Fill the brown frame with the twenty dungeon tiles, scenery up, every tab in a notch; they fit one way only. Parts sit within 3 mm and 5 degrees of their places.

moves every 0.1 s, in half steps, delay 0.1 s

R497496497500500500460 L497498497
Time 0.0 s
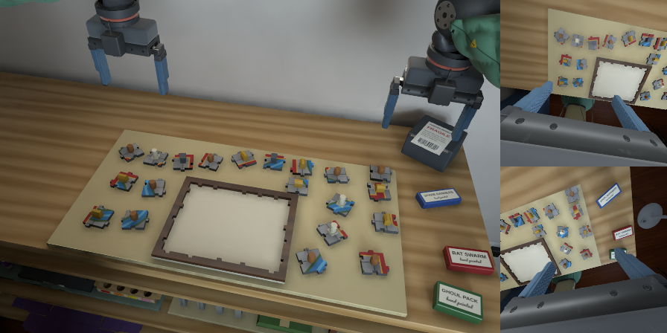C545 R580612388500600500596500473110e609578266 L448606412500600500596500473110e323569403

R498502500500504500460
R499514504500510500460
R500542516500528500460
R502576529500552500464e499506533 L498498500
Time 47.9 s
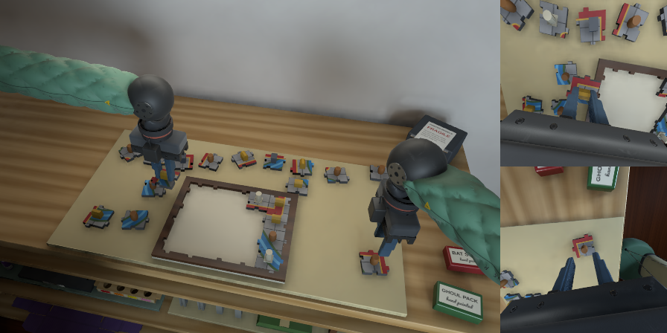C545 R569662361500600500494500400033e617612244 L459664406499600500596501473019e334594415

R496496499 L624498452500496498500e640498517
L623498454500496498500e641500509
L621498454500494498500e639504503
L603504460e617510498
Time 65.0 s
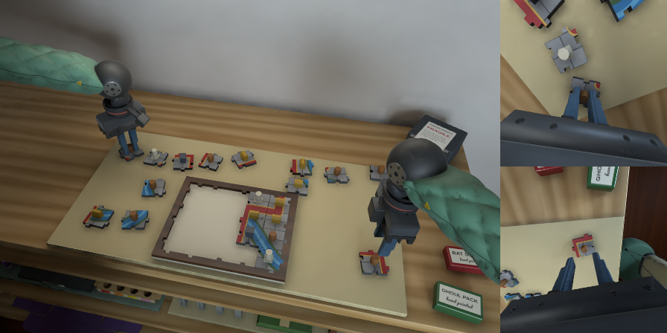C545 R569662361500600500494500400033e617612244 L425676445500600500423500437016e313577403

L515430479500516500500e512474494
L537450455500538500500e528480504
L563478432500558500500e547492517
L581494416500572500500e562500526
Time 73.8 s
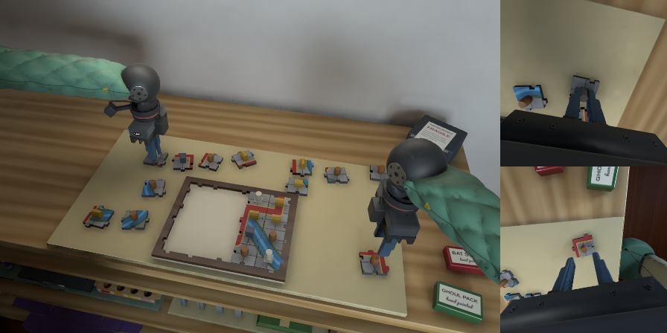C545 R569662361500600500494500400033e617612244 L442676439500600500526500597013e321596412

hold
L498480500e508494502
L498460498e509480498
L506440493
L518432486
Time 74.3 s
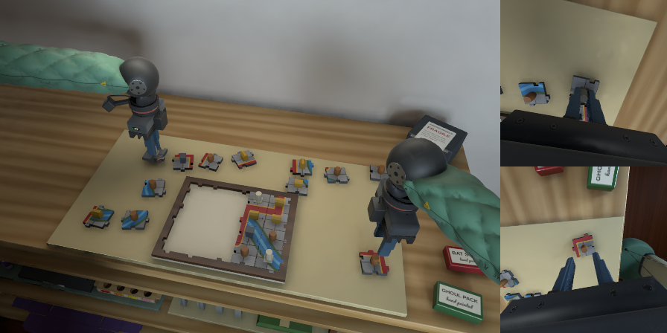C545 R569662361500600500494500400033e617612244 L443671439500600500526500597013e321593411

L546450469500498500500
L573476451
L592494439500498500500e591486523
L599498432e602484521
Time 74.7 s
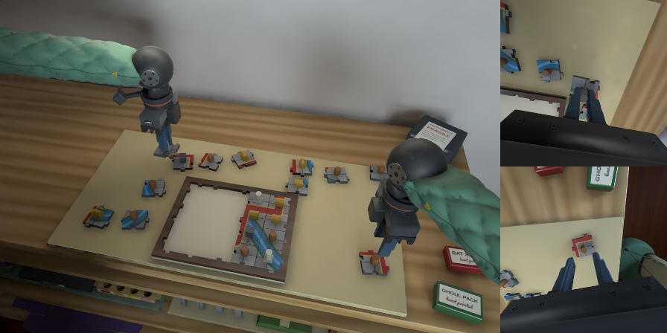C545 R569662361500600500494500400033e617612244 L455662431500600500525500597013e329588412

L602496431500496500500
L599496432
L600498430498498498500
L599498432500498498500e613498507
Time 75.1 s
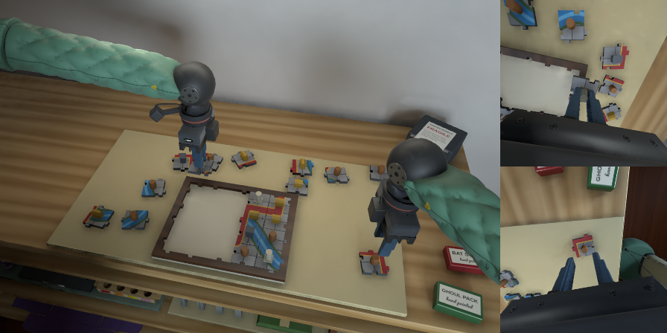C545 R569662361500600500494500400033e617612244 L478662416499600500522500597013e350584416

L585504443500498498500e602498503
L568512454500498498500
L542524468
L518530486
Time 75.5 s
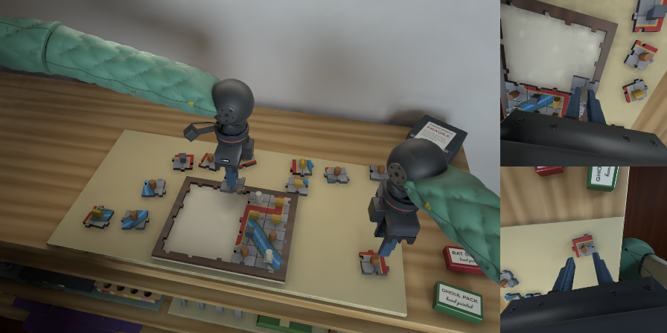C545 R569662361500600500494500400033e617612244 L496665404500600500521500598013e371583416

L503528495
L498522498
L498510498
L498504498
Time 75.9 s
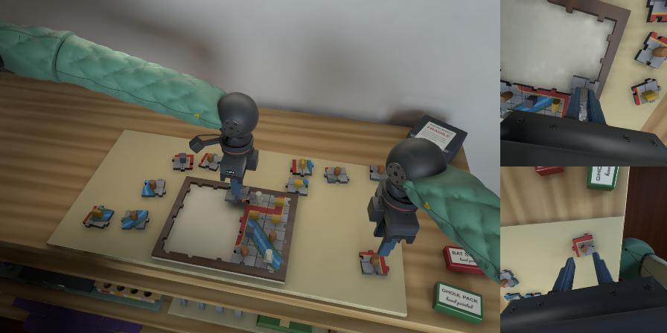C545 R569662361500600500494500400033e617612244 L497671403500600500521500598013e374587417

hold
hold
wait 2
L498498500
L498500500
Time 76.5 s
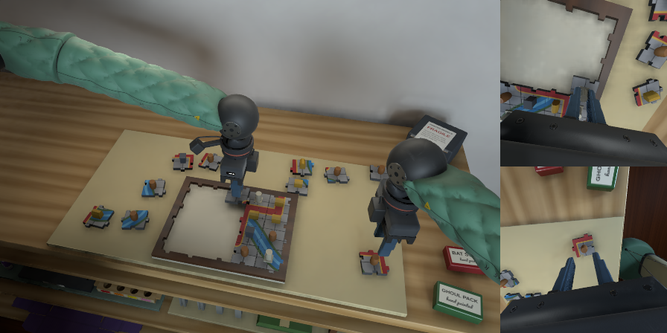C545 R569662361500600500494500400033e617612244 L497671403500600500521500598013e374587417

L496502499500498500500
hold
L496498499500502500500
L498498498500504500500
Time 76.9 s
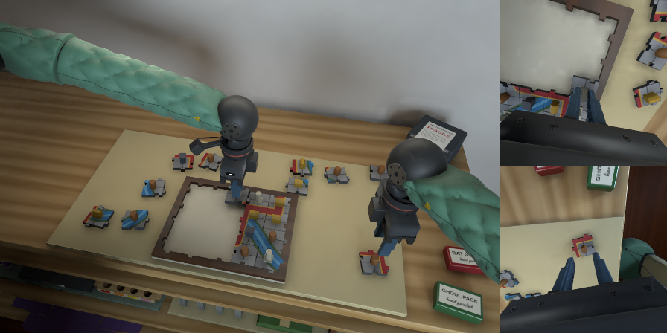C545 R569662361500600500494500400033e617612244 L497672403500600500520500598013e374587417

L500498498500500500500
L502500498500496500500
L500500500500500500500
L498500502500504500500
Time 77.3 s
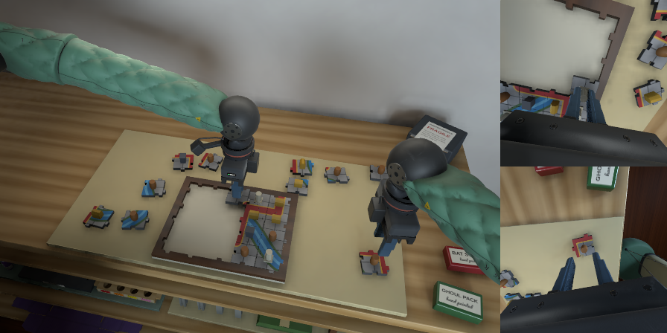C545 R569662361500600500494500400033e617612244 L497672403500600500520500598013e375588417

L496502501
L496504499502500500500
L498506500
L498506500
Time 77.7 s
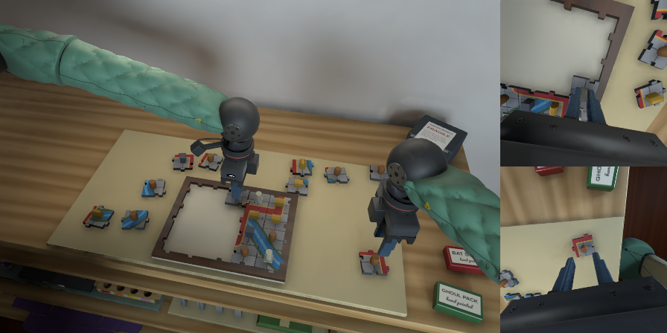C545 R569662361500600500494500400033e617612244 L497674403499600500521500598013e375588418

hold
L498498500500500498500
L498498500
hold
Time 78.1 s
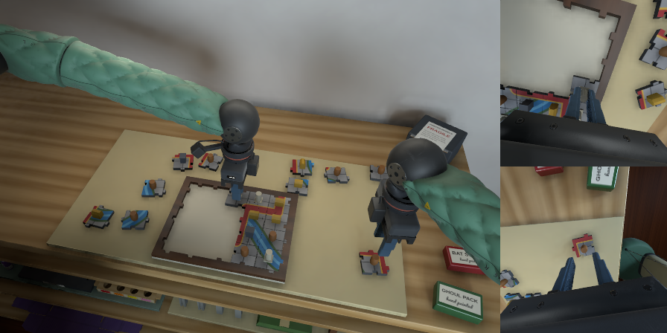C545 R569662361500600500494500400033e617612244 L497674403500600500521500598013e375589418

L498498500500500500510
L498498500500500500509
hold
hold
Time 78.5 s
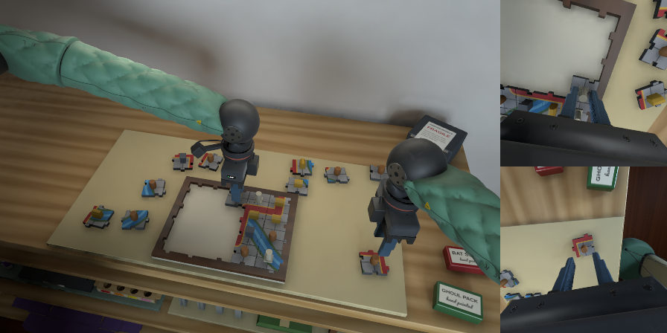C545 R569662361500600500494500400033e617612244 L497675404499600500521500598022e375589418

L497494497500500500512
L497484497
L498474498
L496462499
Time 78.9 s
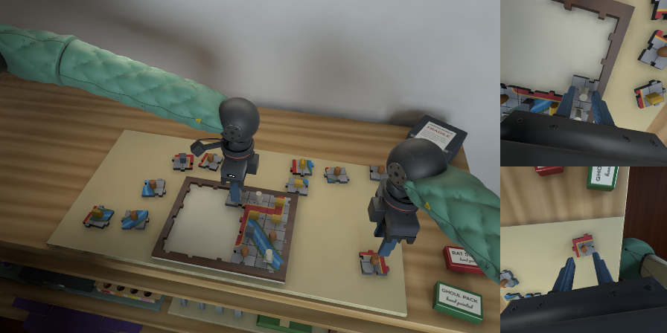C545 R569662361500600500494500400033e617612244 L497673403499600500521500598034e375588418

L490456498500496500500e495480495
L469468493500484500500
L443484489500470500500
L411494486500452500500
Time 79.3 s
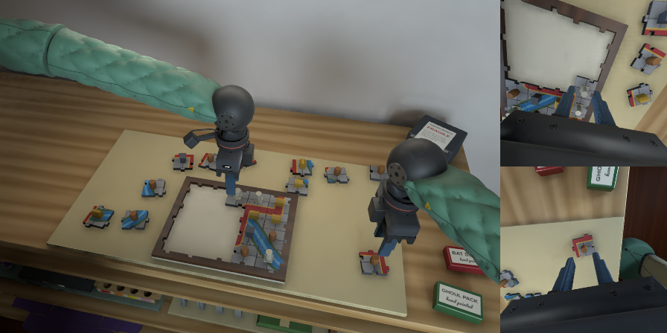C545 R569662361500600500494500400033e617612244 L493666402499600500513500599034e371583416

L387496481500440500500e408480489
L376496476500436500500e399478483
L372496475500432500500e392482480
L372498477500430500500e387488474
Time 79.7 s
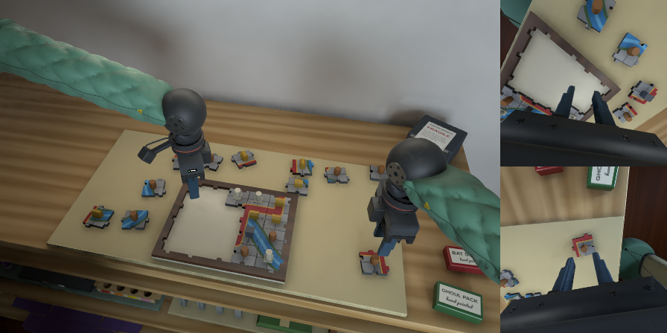C545 R569662361500600500494500400033e617612244 L469666399500600500468500595034e350578414

L372498477500432500500e388492469
L374498478500432500500e388494462
L374498478500432502500e386498458
L378502478498436502500e389508454
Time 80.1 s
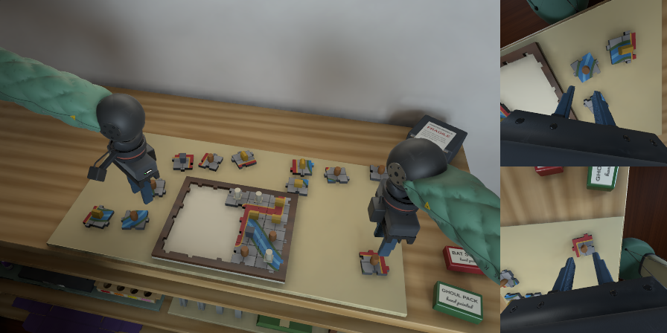C545 R569662361500600500494500400033e617612244 L441666394501600501425500566034e323575406

L390504479498442500500e398516454
L416510483500454500500e426516465
L443516489500470502500
L472512496500486502500
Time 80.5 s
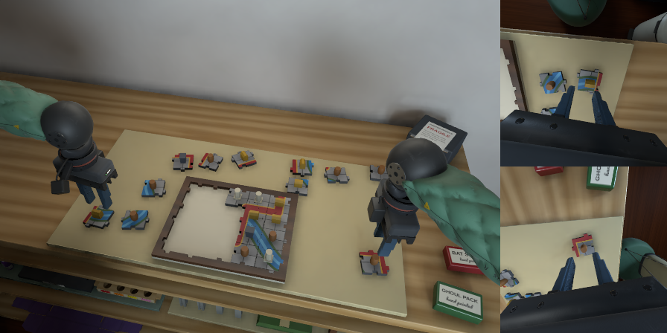C545 R569662360500600500494500400033e617612244 L420668390501600500405501533034e300577395

L488506499
hold
hold
L498498498
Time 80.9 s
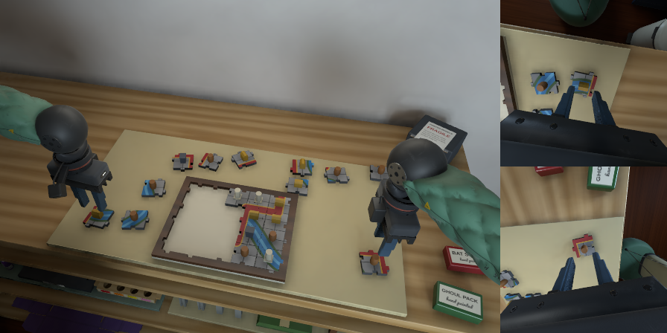C545 R569662361500600500494500400033e617612244 L418669390500600500404500529034e297579394

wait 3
L498498500
L498500500
hold
hold
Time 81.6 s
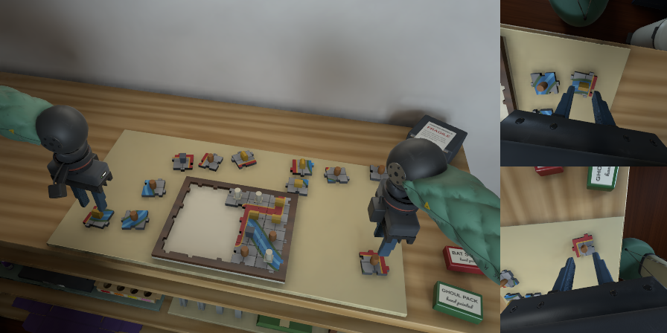C545 R569662361500600500494500400033e617612244 L418669390500600500404500529034e297579394

hold
L498508498
L498520498500498500500
L498528498
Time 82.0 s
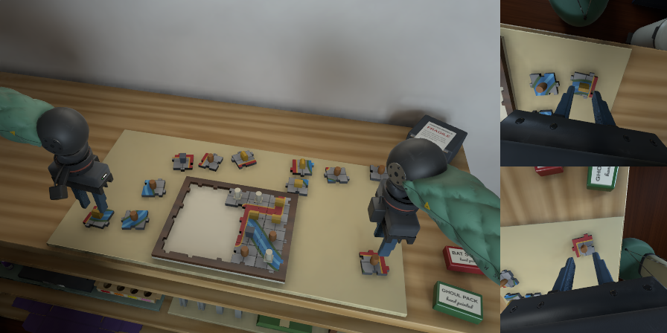C545 R569662361500600500494500400033e617612244 L418671390500600500404500529034e297579395

L498532500
L498524500
L498512498
L497504497
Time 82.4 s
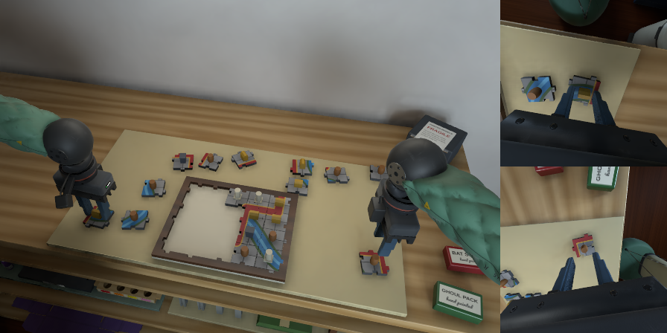C545 R569662361500600500494500400033e617612244 L418677390500600500404500528034e299582397

hold
hold
L498498498500500500466
hold
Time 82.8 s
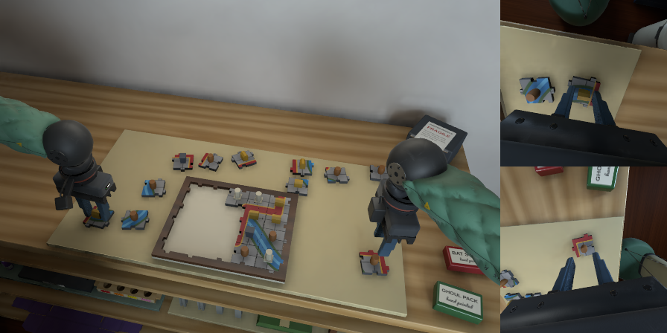C545 R569662361500600500494500400033e617612244 L418678390500600500404500528034e298583397

L498498500
hold
hold
hold
L498480498e504490499
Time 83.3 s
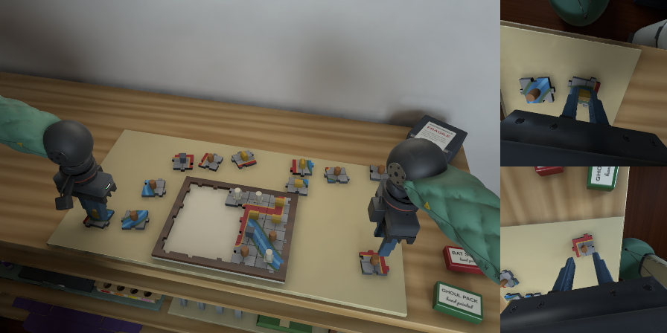C545 R569662361500600500494500400033e617612244 L418678390500600500404500528019e299583397

L500458498500502500500e502478492
L504438499500508500500e502472490
L513432499500518500500e510472494
L533450499500540500500e532482513
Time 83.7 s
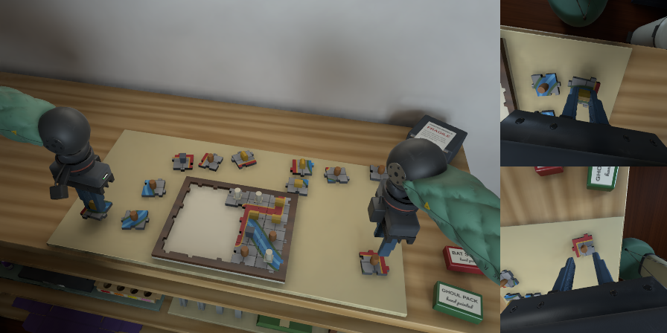C545 R569662361500600500494500400033e617612244 L419668390500600500405500532019e298578395

L555476500500564500500e562492533
L569494501500582500500e576502544
L575498503500588500500e582508545
L576498501500590498500e582514543
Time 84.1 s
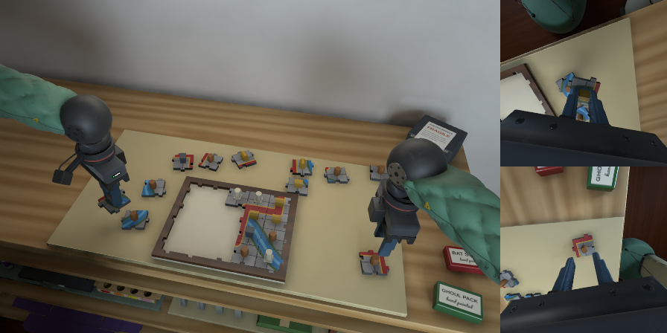C545 R569662361500600500494500400033e617612244 L432664390499600500433500574019e309575400

L578496499500592498500e585516542
L576498499500592498500e586518538
L578498499500592498500e584522535
L576498501500590498500e583522531
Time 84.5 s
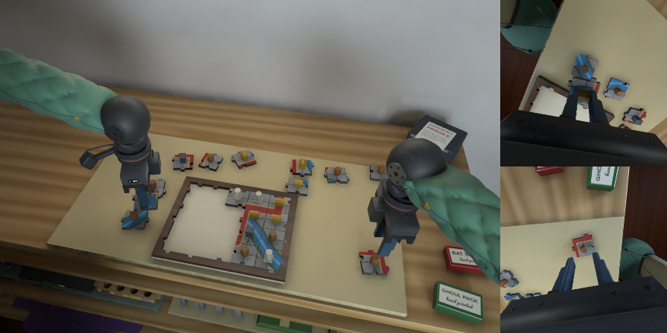C545 R569662361500600500494500400033e617612244 L449664390500600500496500600019e327577408

L578498499500594500500
L578496499500594500500
L578498499500592498500e583530525
L576498501500590498500e581528520
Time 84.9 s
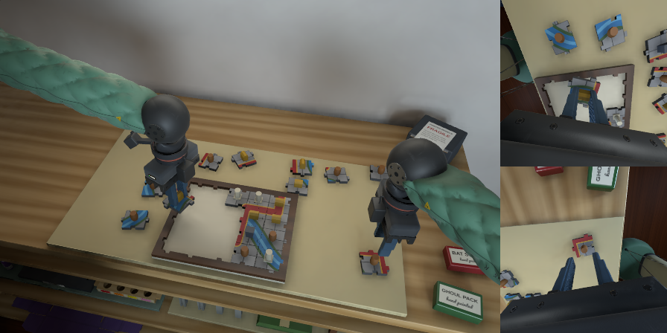C545 R569662361500600500494500400033e617612244 L467664391499600500562501579019e344582414

L576496501500592498500e584530517
L576498501500592500500e580534516
L574498500500590500500e583534513
L564506500500576498500e570532510
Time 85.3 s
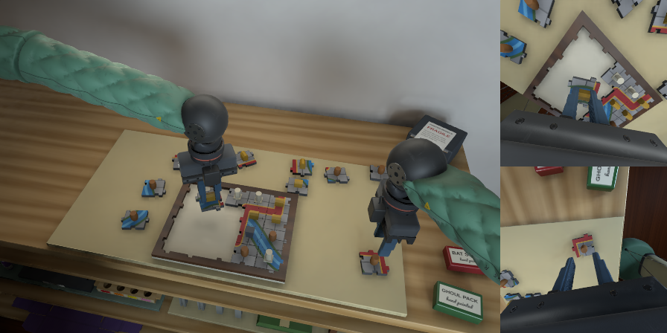C545 R569662361500600500494500400033e617612244 L484664391499600500598501521019e361587417

L551514499500562498500
L529526498500540498500
L515532499500520498500
L502528500500506500500
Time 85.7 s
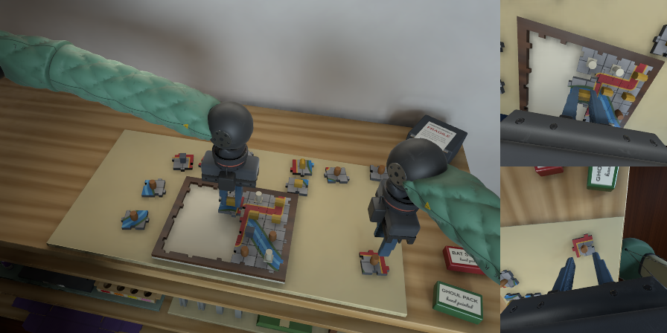C545 R569662361500600500494500400033e617612244 L494668391500600500598500481019e372593419

L498522498502502500500
L498512498
L498504498
hold
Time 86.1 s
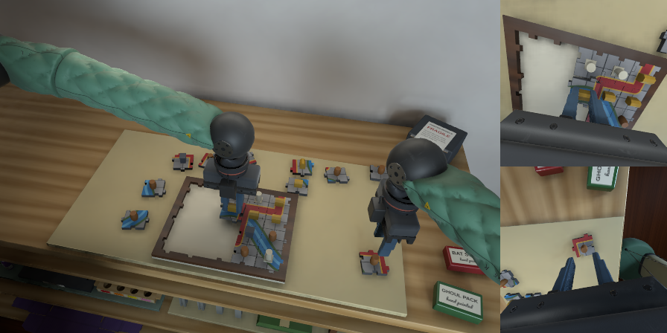C545 R569662361500600500494500400033e617612244 L495673391500600501598500479019e373596419

L498498500
hold
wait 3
L497496497
hold
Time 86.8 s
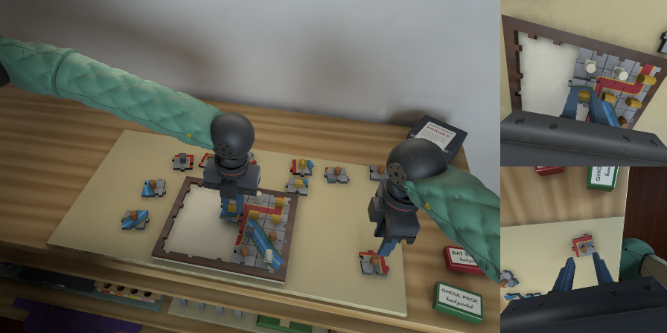C545 R569662361500600500494500400033e617612244 L495673391500600500598500480019e373596420

hold
hold
L498500500498500500500
L498502500
L496502499500498500500
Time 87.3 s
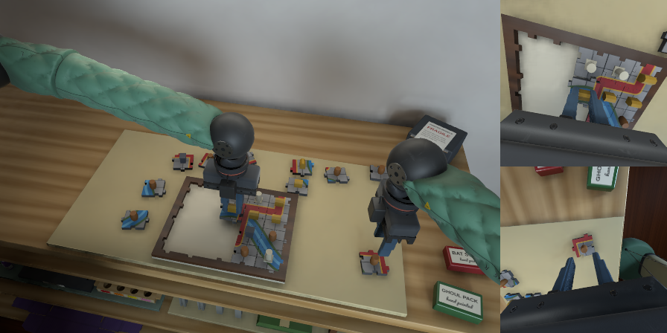C545 R569662361500600500494500400033e617612244 L495673391500600500598500480019e373596420

hold
L497498497500500500500
L499498496500504500500
L500500498500502500500
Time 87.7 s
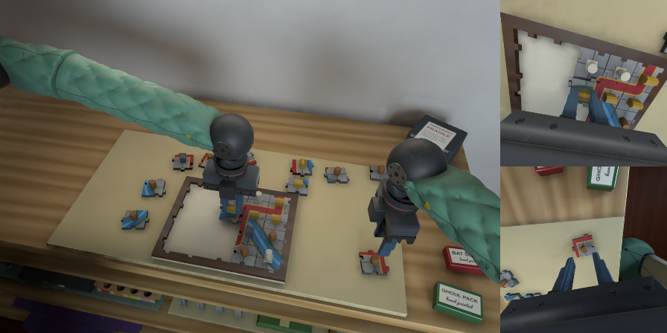C545 R569662361500600500494500400033e617612244 L494674391500600500598500480019e373597420

L500500500500496500500
L500500502500498500500
L498500502500502498500
L496504499
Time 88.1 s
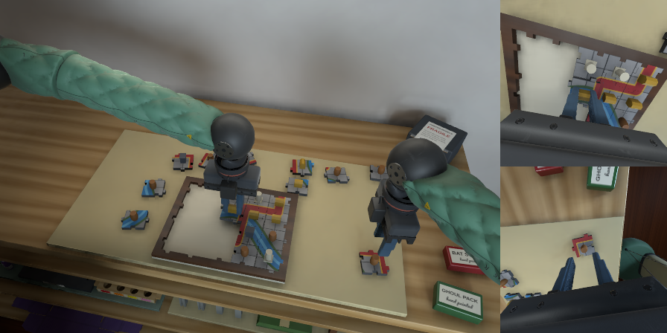C545 R569662361500600500494500400033e617612244 L495674391500600499598500480019e374597420

L497506497
L497510497
L497514497500500502500
hold
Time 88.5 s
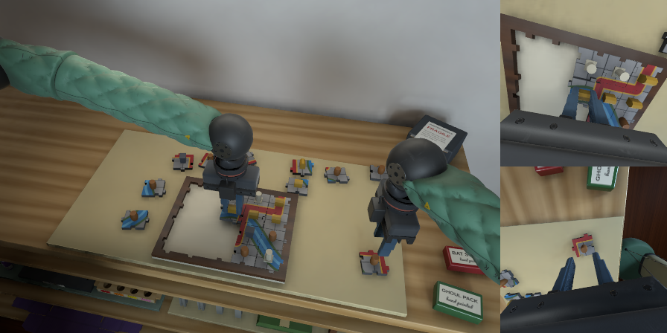C545 R569662361500600500494500400033e617612244 L495674391501600499598499480019e373597420

hold
L497500497
L496488499
L498484500
